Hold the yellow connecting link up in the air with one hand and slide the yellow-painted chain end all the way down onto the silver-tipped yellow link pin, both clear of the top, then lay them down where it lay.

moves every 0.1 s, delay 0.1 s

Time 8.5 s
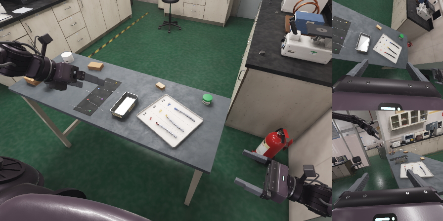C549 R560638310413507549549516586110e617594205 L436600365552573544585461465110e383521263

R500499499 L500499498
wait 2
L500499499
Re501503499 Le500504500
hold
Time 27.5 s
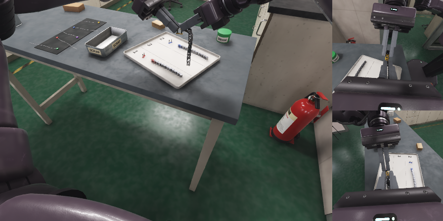C549 R512558380434561544556500583009e579540282 L508561381573556460451500413003e427524322

hold
hold
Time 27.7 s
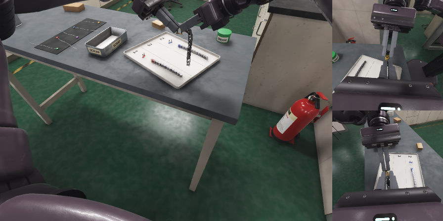C549 R512558380434561544556500583009e579540282 L508561381573556460451500413003e427524322

hold
hold
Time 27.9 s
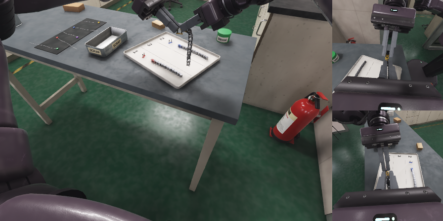C549 R512558380434561544556500583009e579540282 L508561381573556460451500413003e427524322

hold
hold
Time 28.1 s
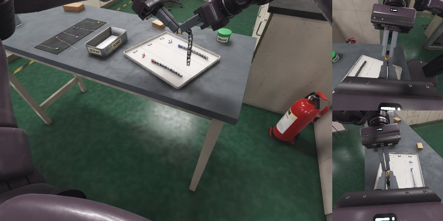C549 R512558380434561544556500583009e579540282 L508561381573556460451500413003e427524322

hold
hold
hold
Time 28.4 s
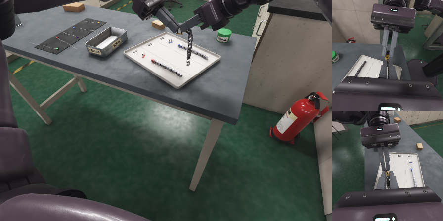C549 R512558380434561544556500583009e579540282 L508561381573556460451500413003e427524322

hold
hold
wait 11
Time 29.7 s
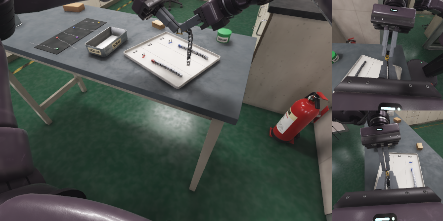C549 R512558380434561544556500583009e579540282 L508561381573556460451500413003e427524322

hold
hold
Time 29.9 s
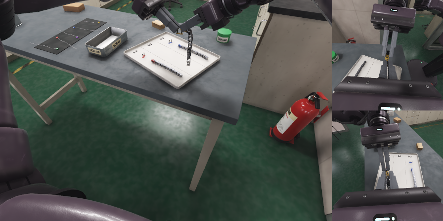C549 R512558380434561544556500583009e579540282 L508561381573556460451500413003e427524322

hold
R501501498
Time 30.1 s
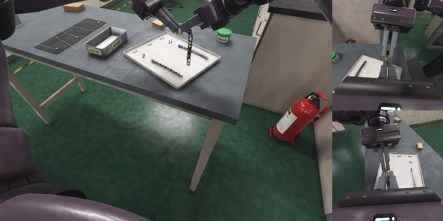C549 R512558380434561544556500583009e579540282 L508561381573556460451500413003e427524322

R501502498
R500504498
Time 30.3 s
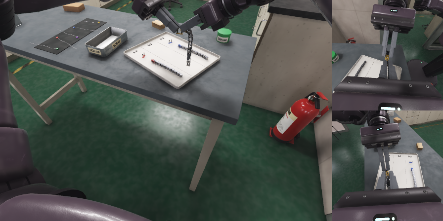C549 R512559380434561544556500583009e579540282 L508561381573556460451500413003e427524322

R500504498
R500504498
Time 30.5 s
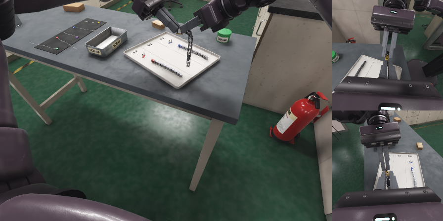C549 R512560380434561544556500583009e579541282 L508561381572556459451500413003e427524322

R500504497
hold
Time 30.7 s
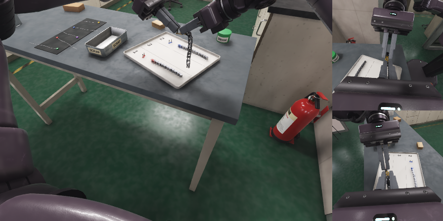C549 R512561380434561544556500583009e580542282 L508561381572556459451500413003e427524322

R501501498
hold
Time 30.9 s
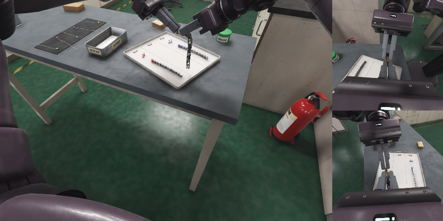C549 R512561379434561544556500583009e580542282 L508561381572556459451500413003e427524322

hold
hold
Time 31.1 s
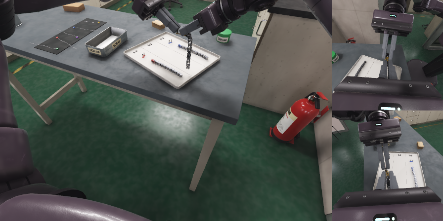C549 R512561380434561544556500583009e580543282 L508561381573556460451500413003e427524322

hold
hold
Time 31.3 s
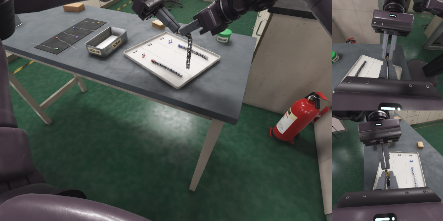C549 R512561380434561544556500583009e580543282 L508561381573556460451500413003e427524322

R500499498500500500510
hold
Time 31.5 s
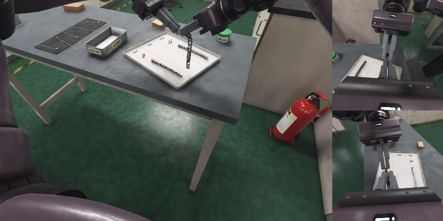C549 R512561380434561544556500583009e580543282 L508561381573556460451500413003e427524322

hold
hold
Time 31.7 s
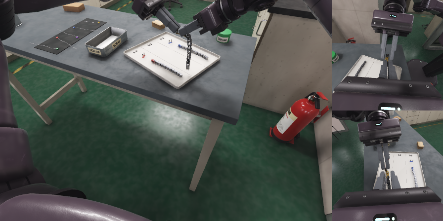C549 R512561380434561544556500583019e580542282 L508561381573556460451500413003e427524322

R504497496
R509492492
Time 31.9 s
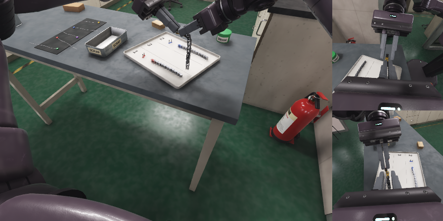C549 R512561379434561544556500583019e580542281 L508561381573556459451500413003e427524322

R516488487500500500521 L500501500500499500500
R523487482 L500503505500497500500
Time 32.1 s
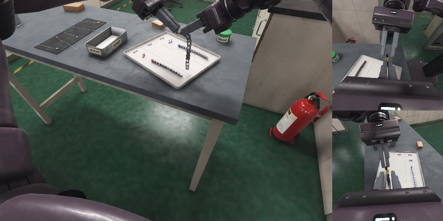C549 R514559378434561544556500583026e582542281 L508561381573556460451500413003e427524322

R528488479 L499507511500494500500
R529490479 L498511517500491500500
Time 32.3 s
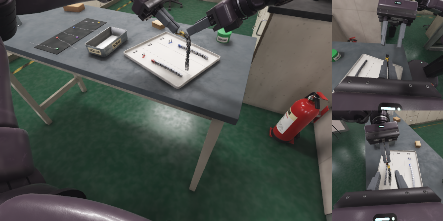C549 R520557374434561544556500583040e586542279 L508562383574556462454500411003e427524323

R525493481e522498486 L493515521501488500500
R518495486e517496488 L488520523501486500500
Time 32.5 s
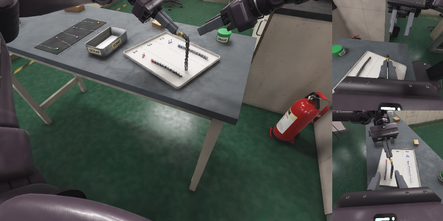C549 R526555370434561544556500583040e592543276 L507565388576556468461500408003e427525323

R511497490e509495493 L484521523500485500500
R504499495 L482522523500484500500
